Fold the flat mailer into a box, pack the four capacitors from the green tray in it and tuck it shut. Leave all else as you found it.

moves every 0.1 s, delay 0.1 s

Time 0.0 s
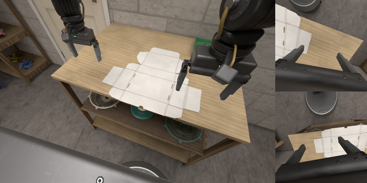C552 R541572302500600500404500526110e588475265 L439591366500600500404500526110e395506325 E515552

hold
R500498500 L500498500
R500494500e500494500 L500494500e500494500
R500488500e500488500 L500488500e500488500
R500482500e500481501 L500481500e500481500
R500477499e500478500 L500477499e500478500
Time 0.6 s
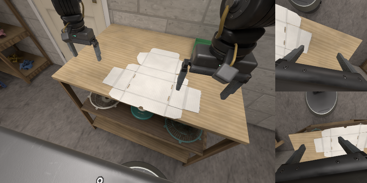C552 R541572302500600500404500526110e588475265 L439591366500600500404500526110e395506324 E515552

R500472499e500475497 L500472499e500475499
R500472500e500476497 L500473499e500475499
R500475500e500477499 L500475500e500476499
R500478500e500478500 L500478500e500478500
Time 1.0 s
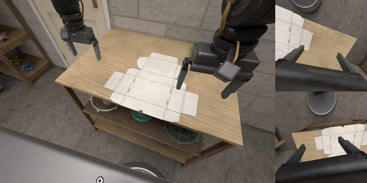C552 R540570302500600500404500526110e588474264 L439589366500600500404500526110e395506324 E515552

R500479500e500478500 L500478501e500478500
R500480500e500478501 L500479500e500479501
R500478499e500477501 L500478500e500478501
R501477499e500477501 L500478499e500477500
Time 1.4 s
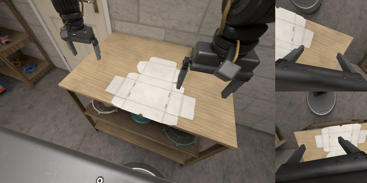C552 R540570302500600500404500526110e588474264 L439589366500600500404500526110e396506324 E515552

R501477500e500477500 L500477500e500476500
R500478500e500478500 L501477500e500477500
R500478500e500478500 L500478500e500478500
R500478500e500478500 L500478500e500478500
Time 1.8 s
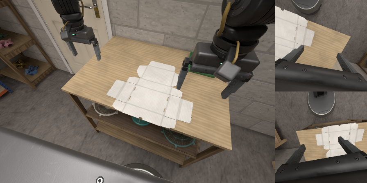C552 R541570302500600500404500526110e588474264 L439590366500600500404500526110e396506324 E515552

R500478500e500478500 L500478500e500478500
R500478500e500478500 L500477500e500478500
R500478500e500478500 L500478499e500478500
R500480500e500479501 L500480499e500479501
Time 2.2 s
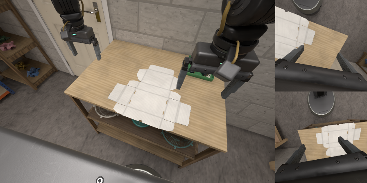C552 R541570302500600500404500526110e588474264 L439589366500600500404500526110e396506324 E515552

R500484499e500481504 L500484500e499482502
R500490499e500486504 L500490500e500487502
R500496500
hold
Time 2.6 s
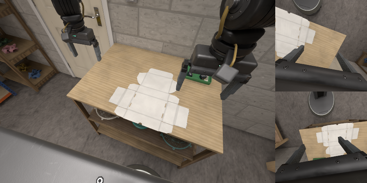C552 R541572302500600500404500526110e588475265 L439591366500600500404500526110e395507325 E515552

hold
hold
hold
R503508507500510500460 L509505501500510500460
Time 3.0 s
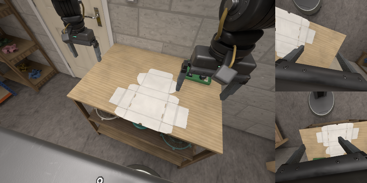C552 R541572302500600500404500526110e588475265 L439591366500600500404500526110e395507325 E515552

R507519515500522500460 L520513503500522500460
R512531524500536500460 L532522506500536500460
R516538530500545500460e504526531 L540528508500545500500e531514521
R517542533500551500460e504530533 L544531507500551500460e535517522
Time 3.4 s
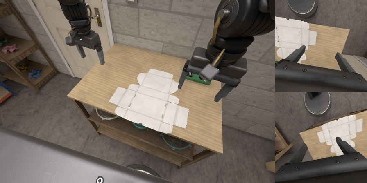C552 R543579307500600500414500551090e589480272 L446596367500600500414500551094e401508329 E515552

R517542533500551500460e505533532 L543530506500551500460e535522522
R516541532501551500460e506535531 L542529506500552500460
R515541531501552500460e506537529 L542529506500552499460e537522517
R515541532501552500467e505538527 L543529506501551499460e538523515
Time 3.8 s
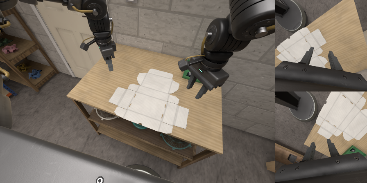C552 R549596320500600499468501595032e591493285 L463608369499600499469501595043e416516337 E515552

R516543533501552500500e507543526 L543530506501552500471e541521512
R516542533501552500500e511551525 L543530507501552500500e544521509
R516542532500552500500 L542530506500552500500e544522507
R516542532500552500500 L542531506500552500500e544524505
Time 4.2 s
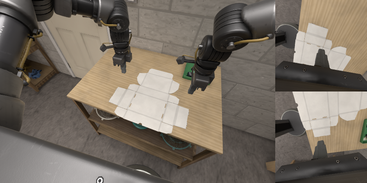C552 R556613333500600500538500592000e594510295 L480620372499600500538500592000e433524342 E515552

R515543532501552499500 L540531506500553500500e543527503
R513544528501552499500 L536534505501552499500e538532502
R511546524501552500500 L531536504501553499500e534533500
R509546520501551500500 L523539504501552500500e528534499
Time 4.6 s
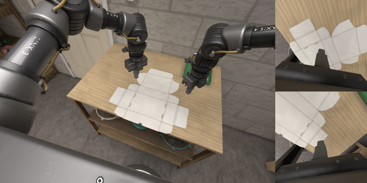C552 R561630345500600499590500543000e594529303 L496633374500600499590501543000e450536344 E515552

R507548515501551500500 L518542503500551500500e525538498
R504546510501542500500 L512542502500542500500e519538498
R502543506501531500500 L507539501500531500500e513535496
R500534503501517500500 L502532500501517500500e505531497
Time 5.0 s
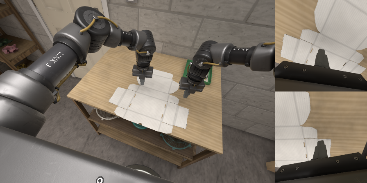C552 R565649351500600500597500478000e593548306 L504650376500600499598500478000e460550343 E515552

R500525500 L500524500
R500512500 L499512500501501499500
hold
hold
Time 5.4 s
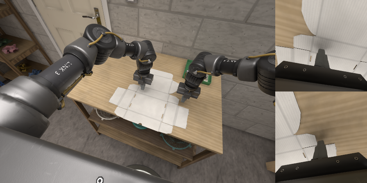C552 R565661352500600500593500463000e591557307 L505661376500600500593500463000e463560342 E515552

hold
hold
R499509501 L500508501
R498518502 L500516502
R498520502 L500519501
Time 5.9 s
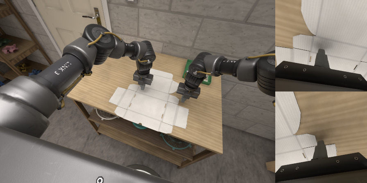C552 R565661353500600501593500463000e591558307 L505661376500600501593500463000e462560342 E515552

R499513501 L500514501
R499506500 L500507500
hold
hold
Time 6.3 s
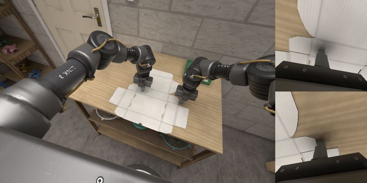C552 R564667353500600501593500463000e588562308 L505666377500600500593500463000e464565341 E515552

R499502500499500500500 L499506499
L499507499
L499508499
hold
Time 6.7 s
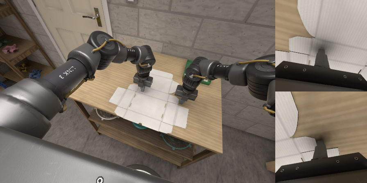C552 R564667354500600500593500463000e588563308 L505666377500600501593500463000e464565341 E515552

hold
R497501501
R494500502
R493500503
R495500503
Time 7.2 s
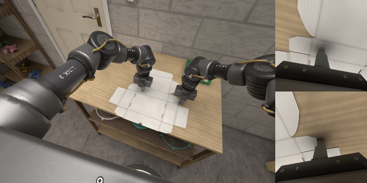C552 R563667354500600500593500463000e587563308 L505666377500600501593500463000e464565341 E515552

R496499503
R496497502
R496494502
R496492503
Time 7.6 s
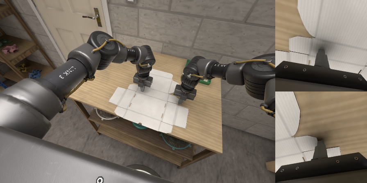C552 R563666354501600500593499463000e586563309 L504666377500600501593500463000e464565342 E515552

R495491503
R494489503
R492487504
R490485505
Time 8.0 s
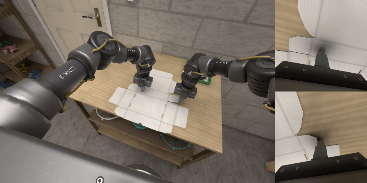C552 R562662354501600500593499463000e586560309 L504666377500600501593500463000e464565342 E515552

R487485506
R485486507 L500508499499500500500
R482488508
R481491508
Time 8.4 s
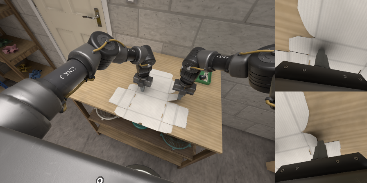C552 R559655356501600500593499463000e585556310 L504666377500600501593500463000e465565342 E515552

R478497509
R475503510
R478505510
R480507510
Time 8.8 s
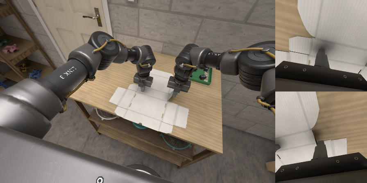C552 R551654358500600500593500463000e578555311 L505666377500600500593500463000e465565341 E515552

R482510509
R482511508
R483512508
R485514507
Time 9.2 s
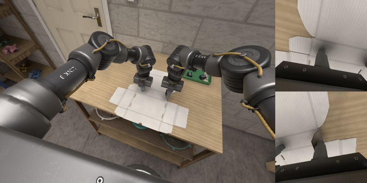C552 R543657361500600500593500463000e569559312 L505666377500600500593500463000e465565341 E515552

R489516506
R493517504
R496515503
R498512502
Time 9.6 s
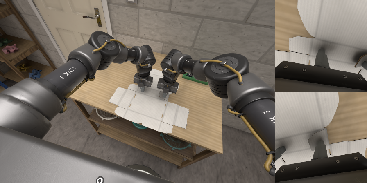C552 R539663363500600500593500463000e560565312 L505666377500600500593500463000e465565341 E515552

hold
hold
R500503501
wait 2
R501503499 L501506496
R503503495 L502504493
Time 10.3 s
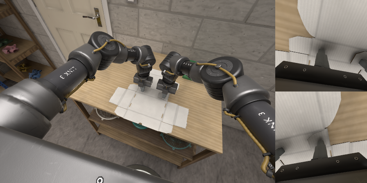C552 R539665363500600500593500463000e558567312 L505666377500600500593500463000e465565341 E515552

R506503490500499500500 L505503487499499500500
R509503485 L508504482
R509503483499499500500 L508504482
R508503486 L507504484
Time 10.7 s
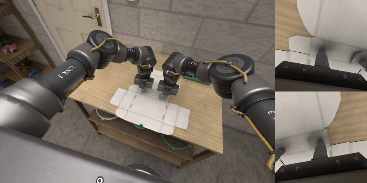C552 R540665360500600501593501464000e566565311 L506666373500600501593500464000e464564341 E515552

R504503492 L504503491
hold
hold
hold
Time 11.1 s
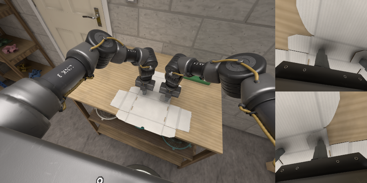C552 R542665357500600500593500464000e570564311 L508666370500600500593500464000e464564342 E515552

R504491500
R507479501 L501503498
R515469499
R519467492501500499500 L500502497
